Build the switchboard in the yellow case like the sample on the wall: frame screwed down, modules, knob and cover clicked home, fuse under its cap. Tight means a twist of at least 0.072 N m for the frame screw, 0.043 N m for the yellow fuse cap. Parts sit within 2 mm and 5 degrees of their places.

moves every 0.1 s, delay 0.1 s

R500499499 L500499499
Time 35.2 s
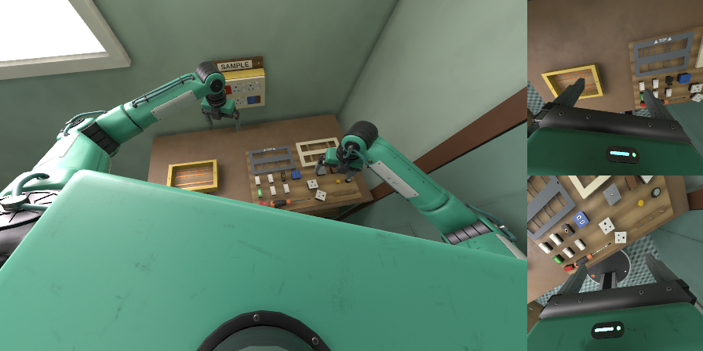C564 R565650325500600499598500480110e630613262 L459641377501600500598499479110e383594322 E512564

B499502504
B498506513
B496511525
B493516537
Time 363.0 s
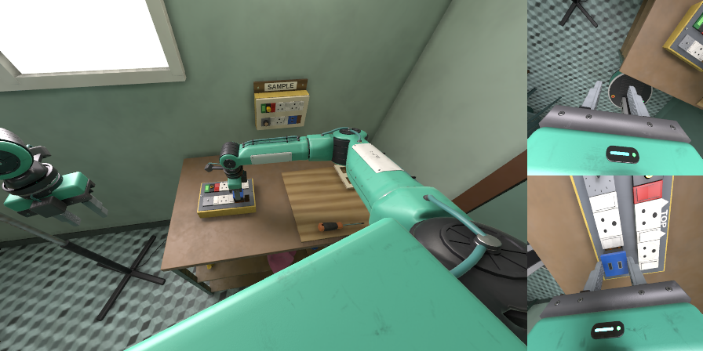C549 R472654358500600500488500599043e565585354 L391600302500600500592500540049e342556224 E476549

hold
R502499500
hold
hold
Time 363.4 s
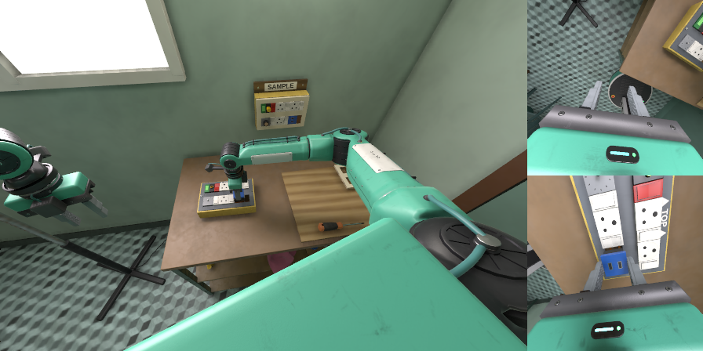C549 R473654359500600500488500599043e565585354 L391600302500600500592500540049e342556224 E476549

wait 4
R501505499
R501511499500499500500
R501513499
R501513499
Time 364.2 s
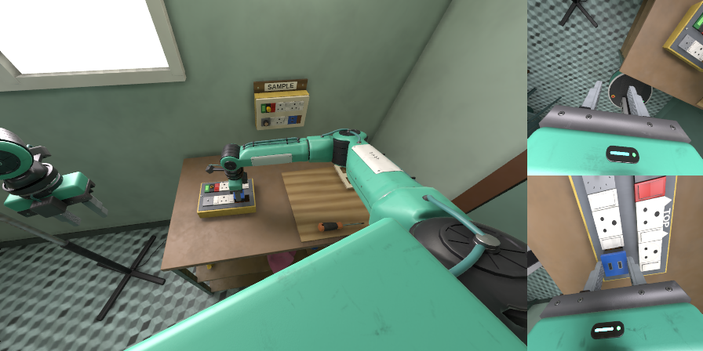C549 R473657358500600499488501599043e565587353 L391600302500600500592500540049e342556224 E476549

R501514499
R501516499
R501514500
R501513499
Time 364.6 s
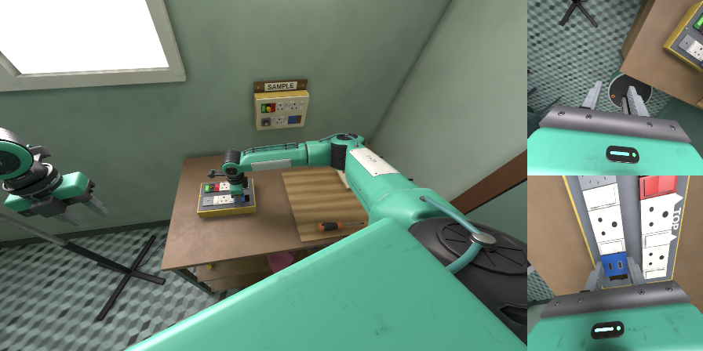C549 R473663359500600500488500599043e564590353 L391600302500600500592500540049e342556224 E476549

R501514499
hold
hold
hold
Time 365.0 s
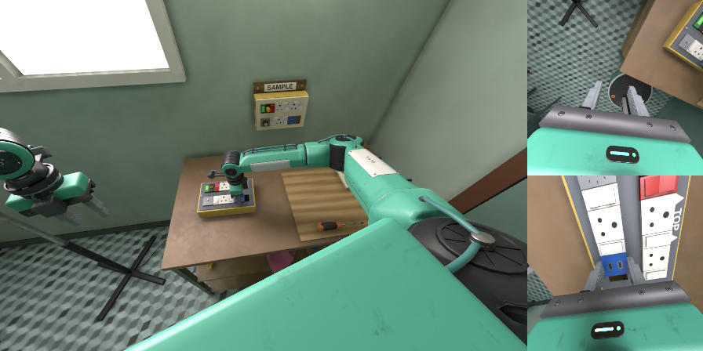C549 R472663360500600500487500599043e563590354 L391600303500600500592500540049e342557225 E476549

R502508499
R502503499500500500510
R501501499500500500508
hold
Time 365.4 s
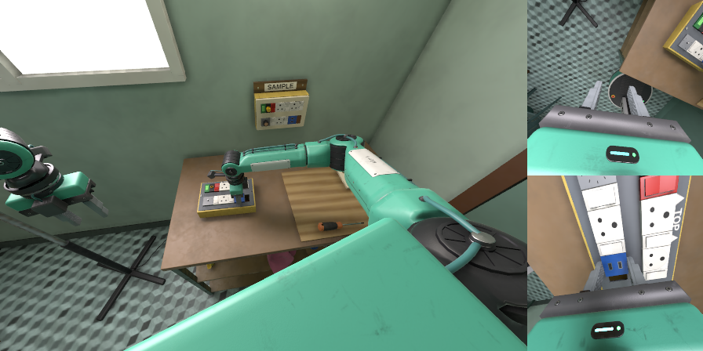C549 R473663359500600500487500599049e564590353 L391600303500600500592500540049e342556225 E476549

hold
R502497498
R503489499
R507481501500500500509
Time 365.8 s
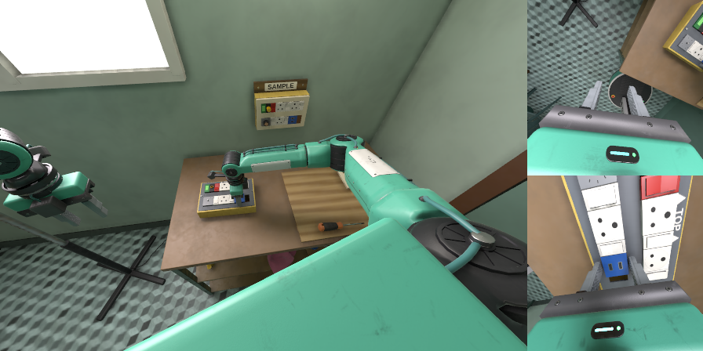C549 R473663358500600500487500599051e565589353 L391600302500600500592500540049e342556224 E476549

R521477502
R536478503e533484500
R547487503e542485496
R552496504
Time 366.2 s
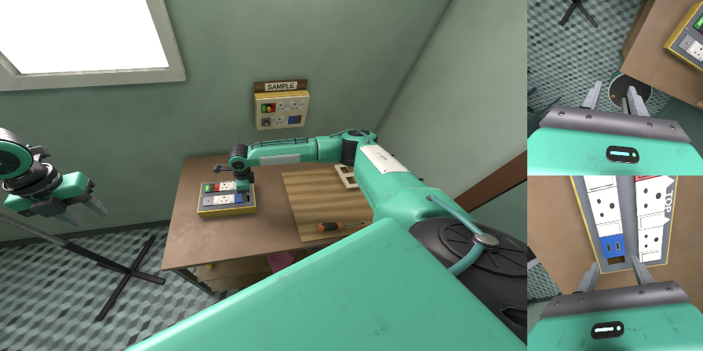C549 R484654360500600500487500599060e579583352 L392600302500600500592500540049e343556224 E476549

R553500504
R552500504
R553500504
R553500504
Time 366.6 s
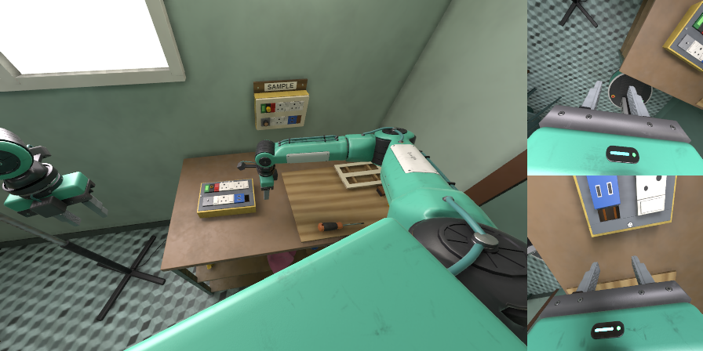C549 R507654362500600500487500599060e600580345 L391600302500600500592500540049e342556224 E476549

R553499504
R553499504e538485478
R552500504500499500500
R552500504
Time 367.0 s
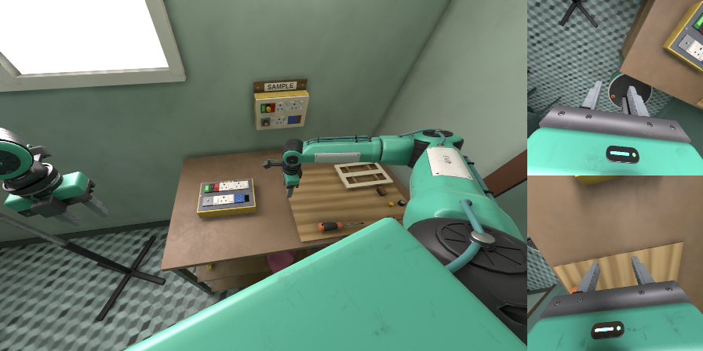C549 R528654364500600500487500599060e614575337 L391600302500600500592500540049e342556224 E476549

R552499504
R552499504
R552499504
R552499504
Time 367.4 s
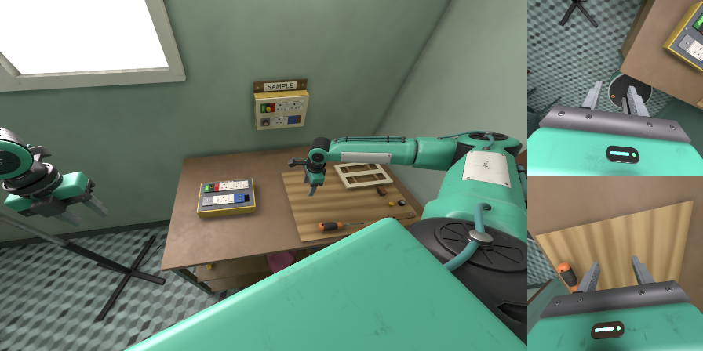C549 R551654366500600500486500599060e629569325 L391600303500600500592500540049e342556224 E476549

R553500504
R552500504
R551499504
R552499504
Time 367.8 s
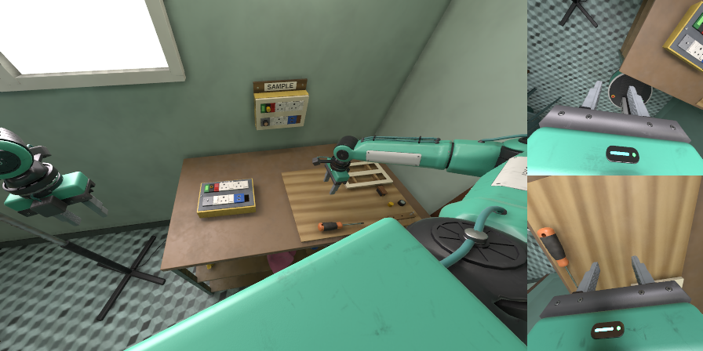C549 R574654368500600500486500599060e639562312 L391600303500600500592500540049e342556224 E476549

R552499504
R552499504
R552499504500499499500
R552499504
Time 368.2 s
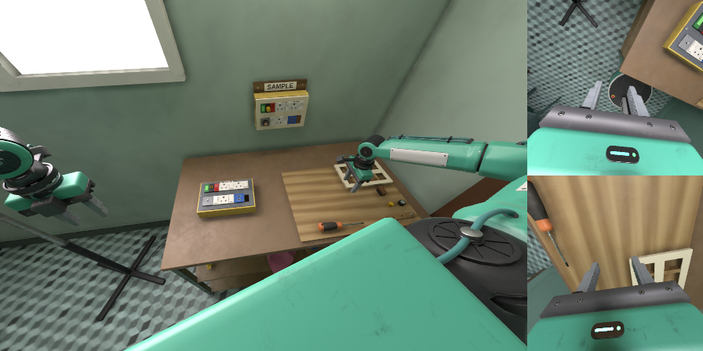C549 R598654370500600500486500599060e645556302 L391600303500600500592500540049e342556224 E476549

R551499503
R551499503
R551499504
R550502504500500500500e503500495
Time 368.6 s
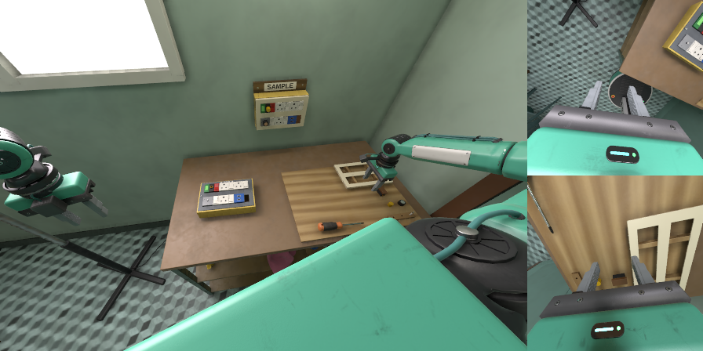C549 R621654373500600500485500599060e648553296 L391600303500600500592500540049e342556224 E476549

R544512503e500504501
R534521502e497507509
R520523501
R507519500
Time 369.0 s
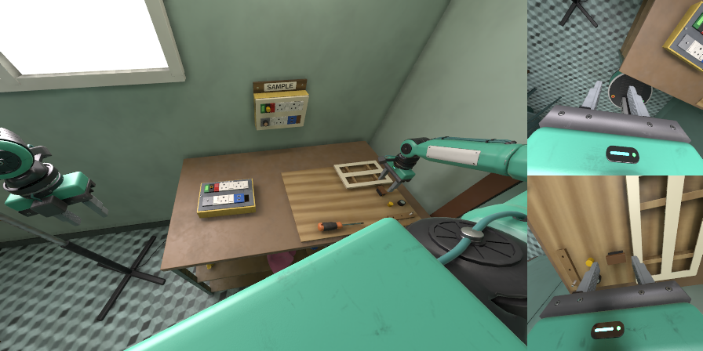C549 R640659374500600499485501599060e647554297 L391600303500600500592500540049e342556224 E476549

R501510499
hold
hold
hold
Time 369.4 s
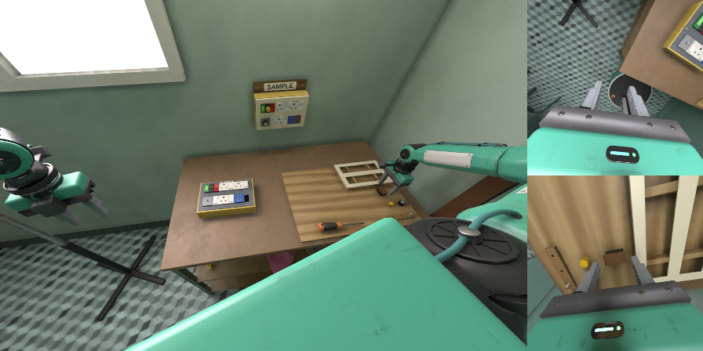C549 R643665374500600499486501599060e646555299 L391600303500600500592500540049e342556224 E476549

hold
hold
R498498499
R497498499
hold
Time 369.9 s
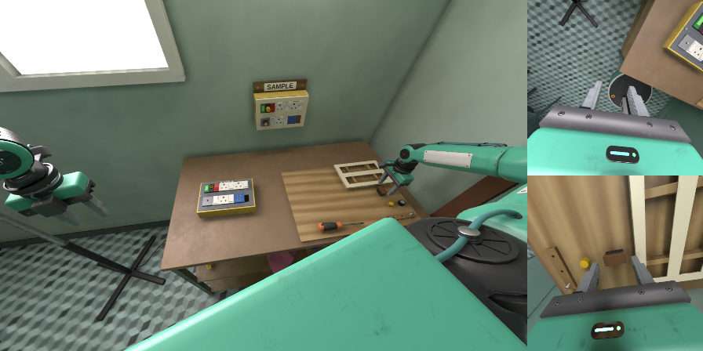C549 R642665375500600500485501599060e646555299 L391600303500600500592500540049e342556224 E476549

hold
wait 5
R500503498500499500500
R499507498
R499507499
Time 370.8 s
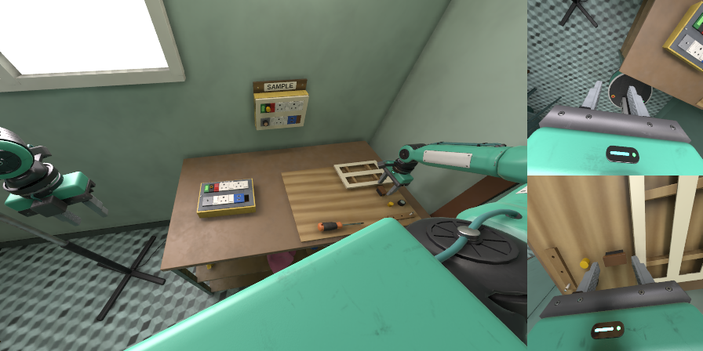C549 R642666375500600499485501599060e646556299 L391600303500600500592500540049e342556224 E476549

R500506499
hold
hold
R500499499501500500460
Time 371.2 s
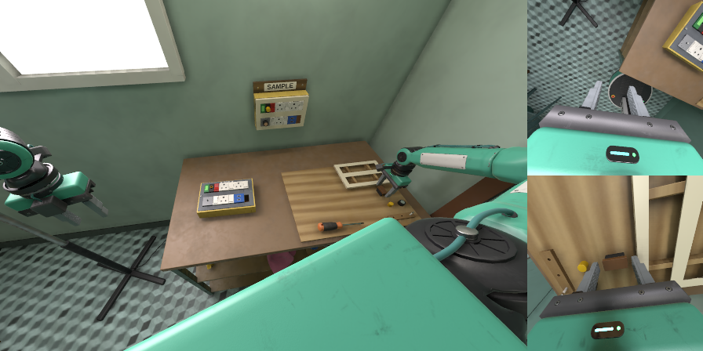C549 R642669374500600499485501599060e645557301 L391600303500600500592500540049e342556224 E476549

R499499499501500500460
R499499498500500500460
R500498499500500500490
R500498499500500500490
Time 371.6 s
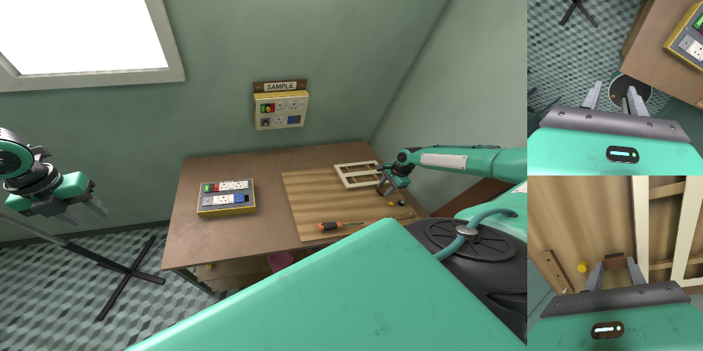C549 R642669374500600500485500599043e646557301 L391600303500600500592500540049e342556224 E476549

R500499499500500500490
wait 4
R499488498
R498476498
R493464498
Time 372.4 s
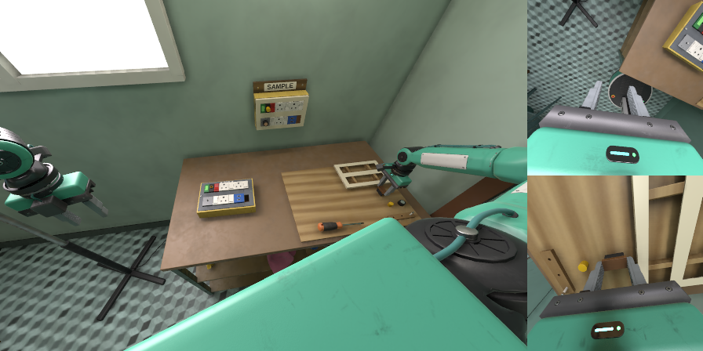C549 R642665374500600500485500599043e647555298 L391600303500600500592500540049e342556224 E476549

R484459498
R469469496
R455484495
R448493495
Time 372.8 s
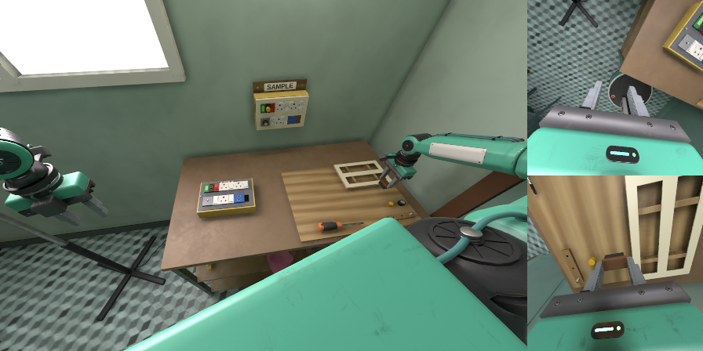C549 R631652374500600500485500599043e648552294 L391600303500600500592500540049e342556225 E476549

R446497495500501500500
R446499494
R446499493
R447499493
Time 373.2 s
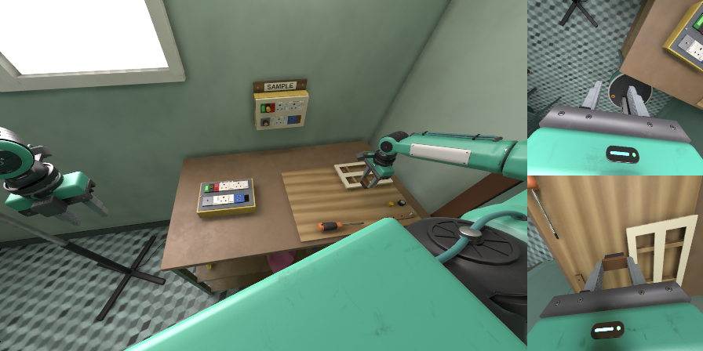C549 R611651372501600500485500599043e647553297 L391600303500600500592500540049e342556224 E476549

R447499494
R446499494
R446499494
R446499494500501500500e484513529
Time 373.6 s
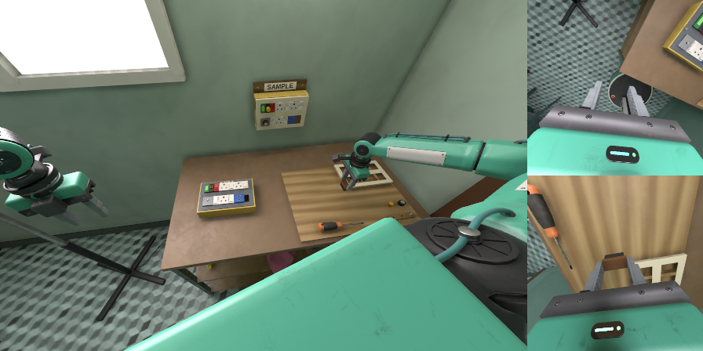C549 R584651369500600500485500599043e642560308 L391600303500600500592500540049e342556224 E476549

R447499494
R446498495
R447500493
R447499494500500501500
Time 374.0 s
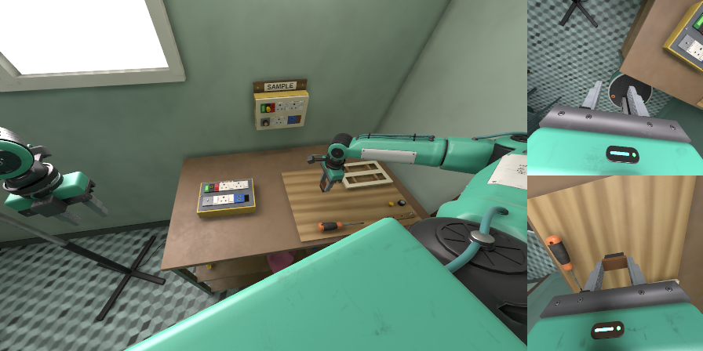C549 R563651367501600500486500599043e635564318 L391600303500600500592500540049e342556224 E476549

R447499494
R447499494
R446498494500501500500
R447498494e460513530
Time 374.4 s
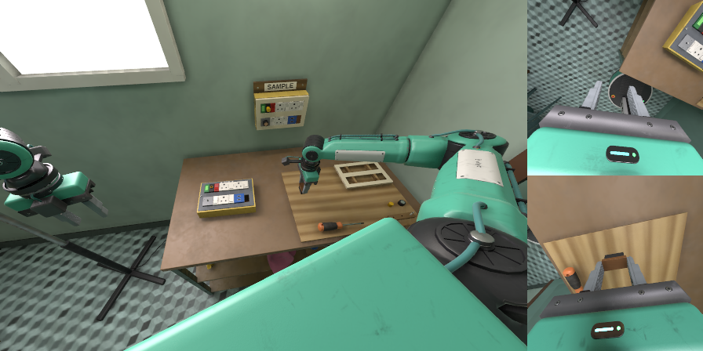C549 R536651364500600500487500599043e618573334 L391600303500600500592500540049e342556224 E476549

R447499494e457511529
R447499495
R447499494
R447499494
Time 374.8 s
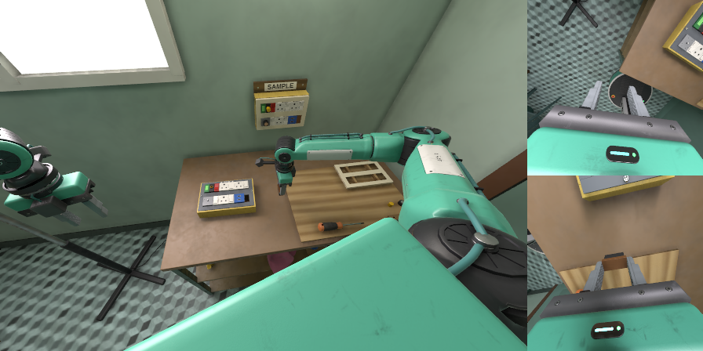C549 R515651363500600500487501599043e604577343 L391600303500600500592500540049e342556224 E476549

R447499494
R450500495
R454501495501501501500e455506512
R466505496
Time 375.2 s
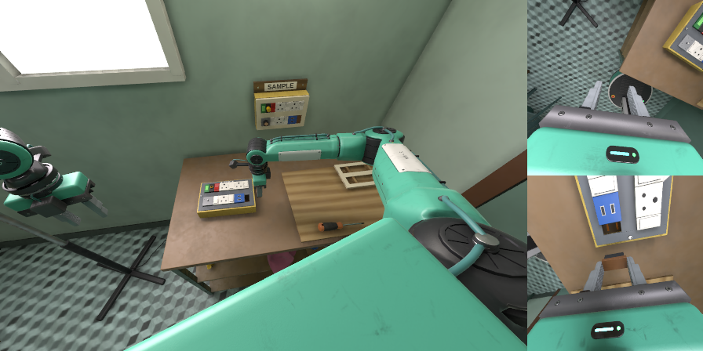C549 R492651360500600499487501599043e584583351 L391600302500600500592500540049e342556224 E476549

R481507498
R493505498
R499501499500500500500
hold
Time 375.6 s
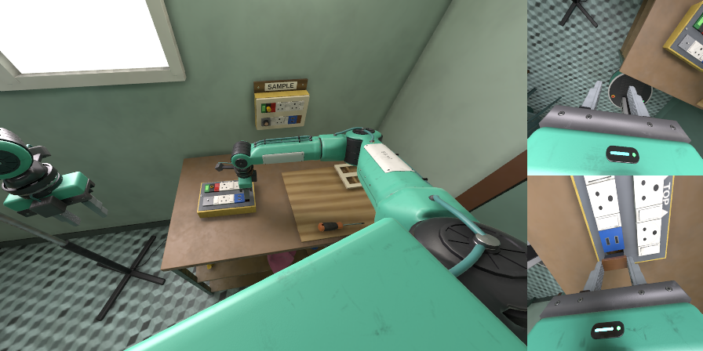C549 R482653359500600500488500599043e574584353 L392600302500600500592500540049e343556224 E476549

hold
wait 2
R502499499
hold
R502500500
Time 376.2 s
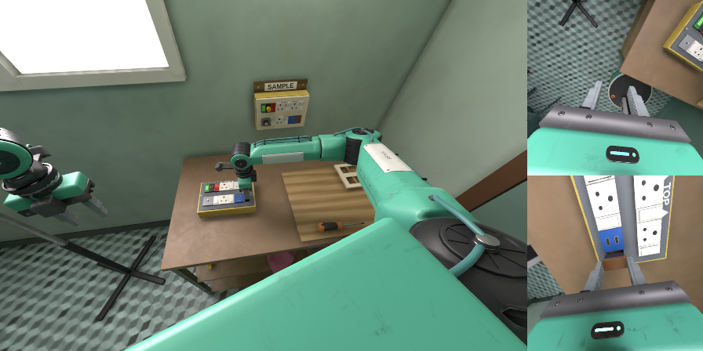C549 R482653359500600500488500599043e574584353 L391600302500600500592500540049e342556224 E476549

hold
hold
R501499499
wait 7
R500504499
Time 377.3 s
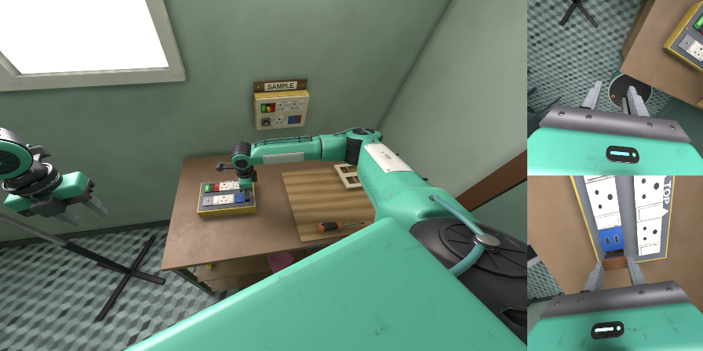C549 R482654359500600500488500599043e574584353 L391600302500600500592500540049e342556224 E476549

R500510500500499500500
R500513500
R500514500
R501515499
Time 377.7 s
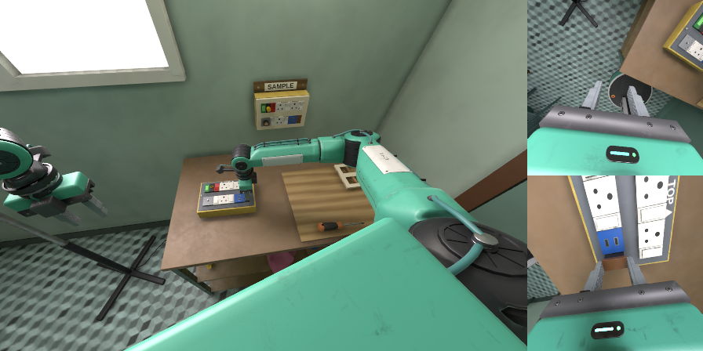C549 R482658360500600500488500599043e573587352 L391600302500600500592500540049e342556224 E476549

R501515499
R501516499
R501517499
R501513499
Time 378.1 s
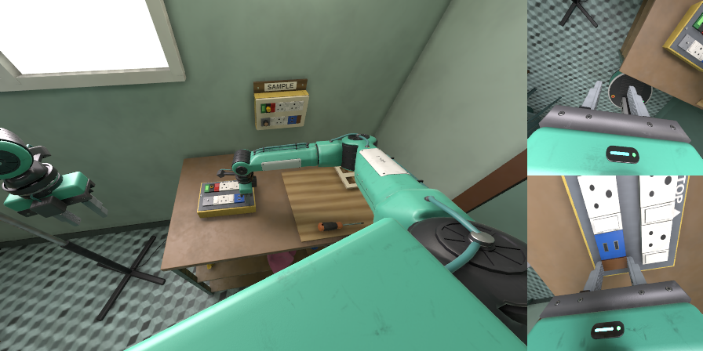C549 R481663360500600500487500599043e572589352 L391600303500600500592500540049e342556225 E476549

hold
hold
R501507499
R501503499500500500510
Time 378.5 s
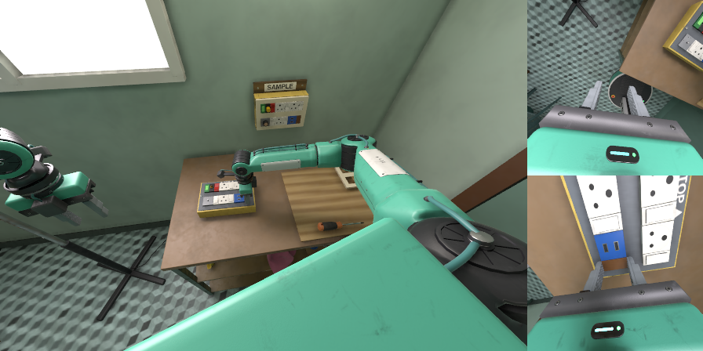C549 R481663361500600500487500599043e572589353 L391600303500600500592500540049e342556225 E476549

R501501499500500500508
hold
hold
R501498499
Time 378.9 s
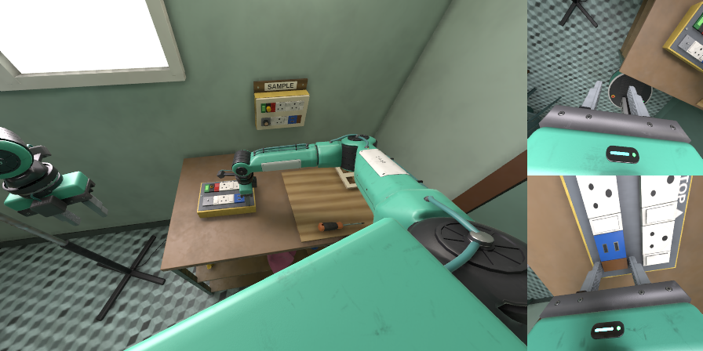C549 R482663360500600500487500599051e572589352 L391600303500600500592500540049e342556224 E476549

R503490499
R507481499500500500493
R520477499e518485501
R534478499
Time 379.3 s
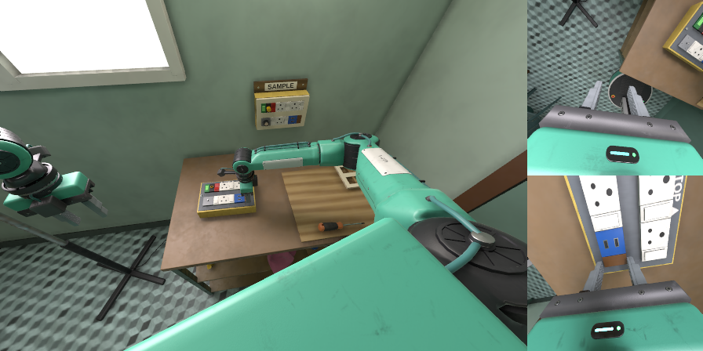C549 R483659359500600500487500599044e574588352 L391600302500600500592500540049e343556224 E476549

R544485500
R550495500
R552500499
R552500499
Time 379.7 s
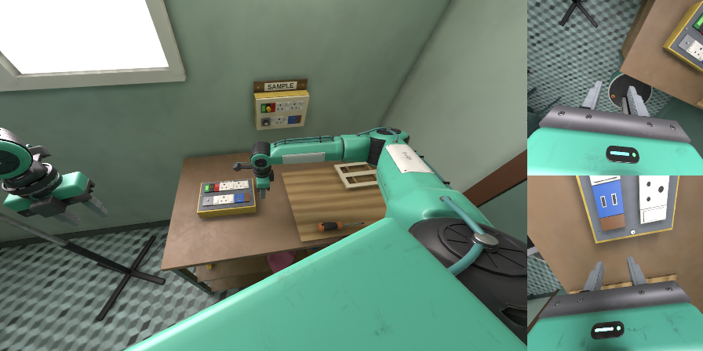C549 R501653360500600500487500599044e592582348 L391600302500600500592500540049e342556224 E476549

R552499499
R552499499e542485477
R551500499e539484476
R552500499500499500500e536485474
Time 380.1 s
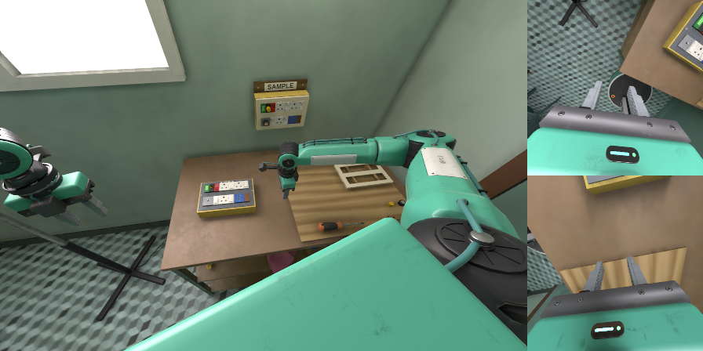C549 R527653359500600500487500599044e616575336 L391600303500600500592500540049e342556224 E476549

R552500499
R551499499
R551499499
R551499499
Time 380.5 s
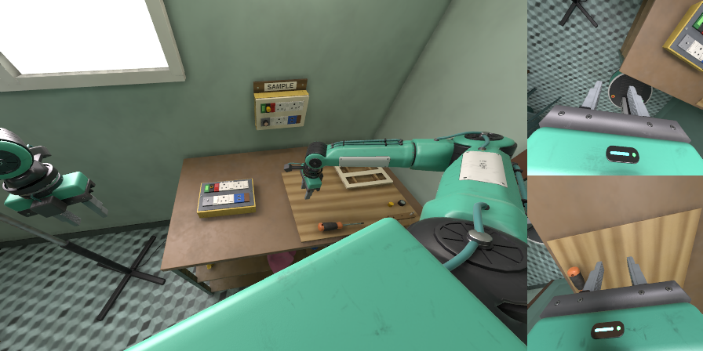C549 R547654359500600500486500599044e629569325 L391600303500600500592500540049e342556224 E476549

R552500499
R552499499
R551499499
R551499499
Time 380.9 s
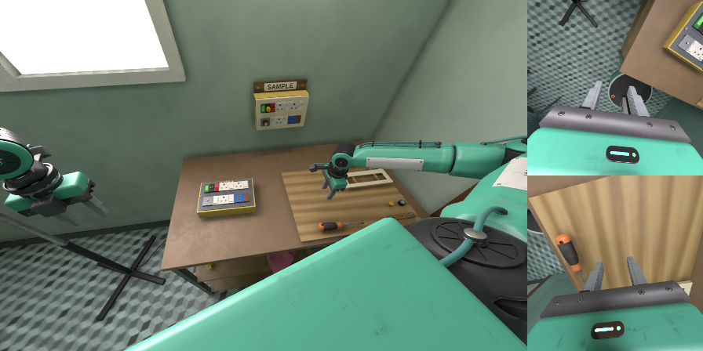C549 R573653360500600500486500599044e642560307 L391600303500600500592500540049e342556224 E476549

R551500499
R552500499
R552499499
R551499498
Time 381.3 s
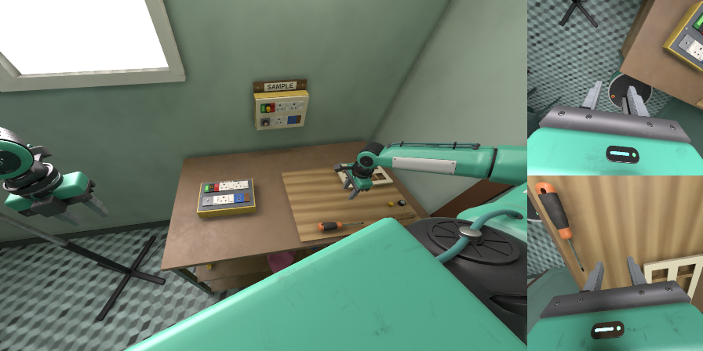C549 R593654360500600500486500599044e647554298 L391600303500600500592500540049e342556224 E476549

R551499498e507491480
R550499499500499500500e506494481
R550499499
R551499499
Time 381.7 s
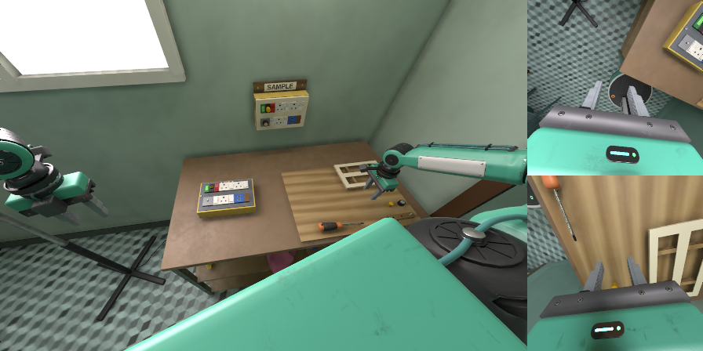C549 R619654360500600500485500599044e650548287 L391600303500600500592500540049e342556224 E476549

R552498499
R551499498
R551500499
R549502499
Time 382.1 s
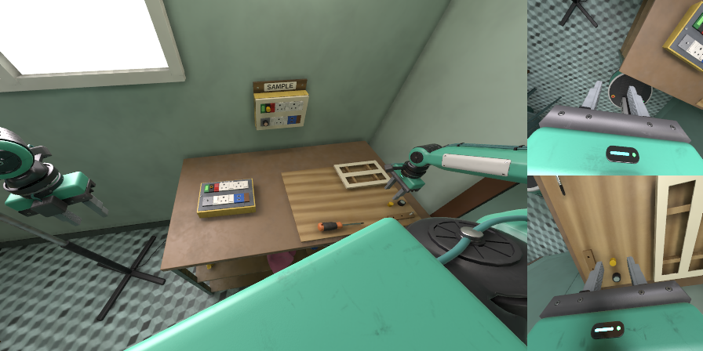C549 R642654359500600500485500599044e651546283 L391600303500600500592500540049e342556224 E476549

R541513499
R532523499
R517524499
R506519499
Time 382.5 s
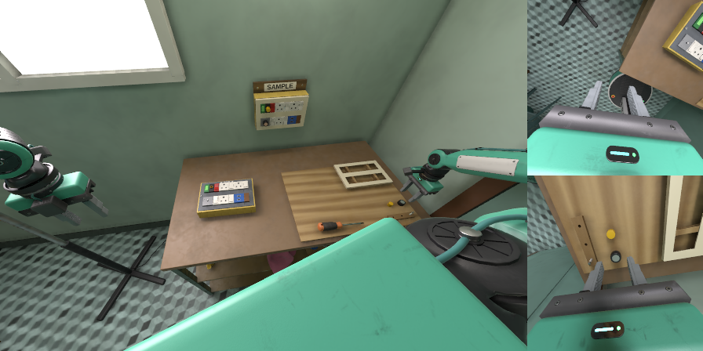C549 R659661359500600500486500599044e650549288 L391600303500600500592500540049e342556224 E476549

R501510499
hold
hold
hold
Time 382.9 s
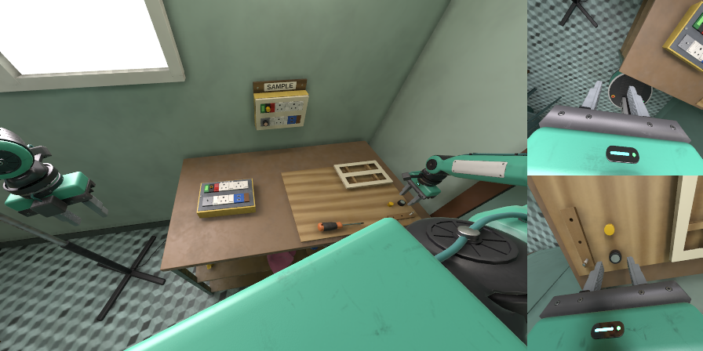C549 R659665359500600500485500599044e650550289 L391600303500600500592500540049e342556224 E476549

hold
hold
R498498498
hold
hold
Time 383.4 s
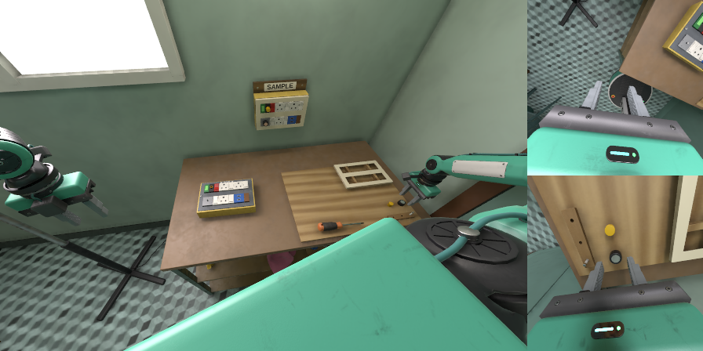C549 R659665359500600500485500599044e650550289 L391600303500600500592500540049e342556224 E476549

R499499499
hold
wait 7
R500507500
R501516501
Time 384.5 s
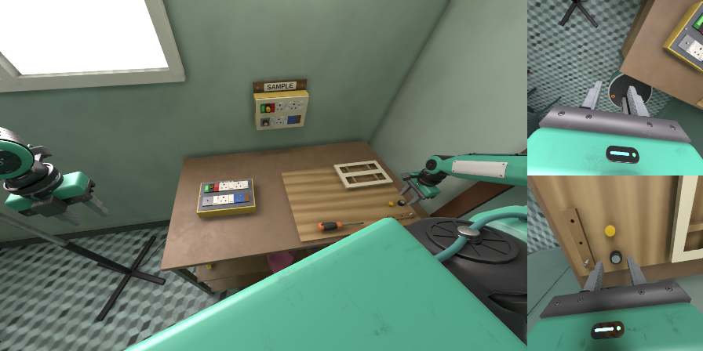C549 R659666359500600500486500599044e650550289 L391600303500600500592500540049e342556224 E476549

R501517500
R500514500
R500507499
hold
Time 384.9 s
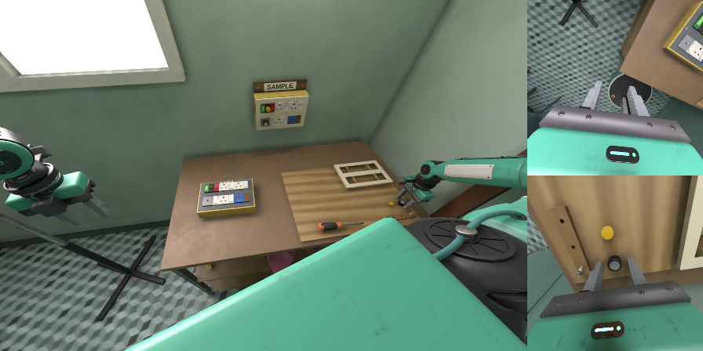C549 R659673360500600500485500599044e648553294 L391600303500600500592500540049e342556224 E476549

hold
R500499498500500500460
R500499499500500500460
R499499499500500500460
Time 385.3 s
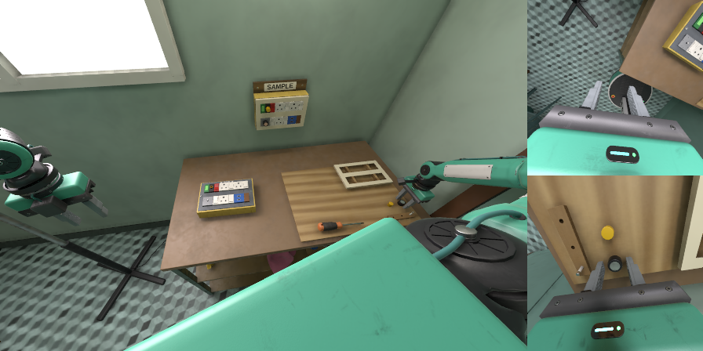C549 R659673360500600500486500599027e648553294 L391600303500600500592500540049e342556224 E476549

hold
hold
R500498499
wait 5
R499488499
R499476499
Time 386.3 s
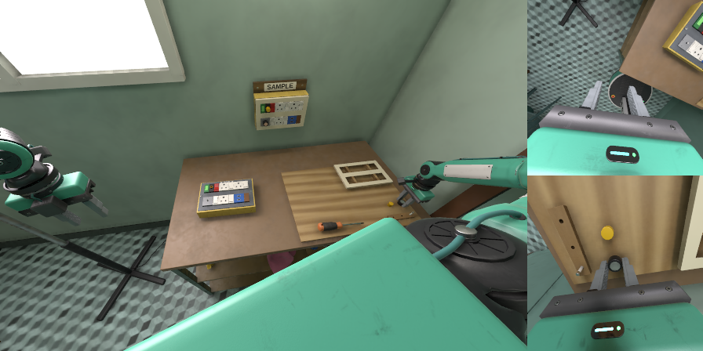C549 R659673360500600500485500599027e649552293 L391600303500600500592500540049e342556224 E476549

R497463498e507491478
R490456498
R474463498
R458477498
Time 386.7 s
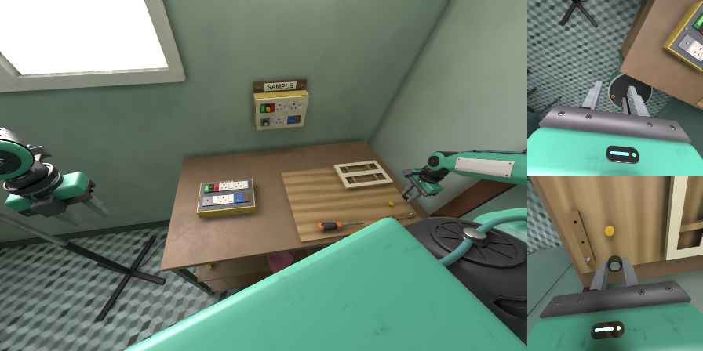C549 R657659360500600500486500599027e651548285 L391600303500600500592500540049e342556224 E476549

R449489499
R446496498
R446499497
R446499497
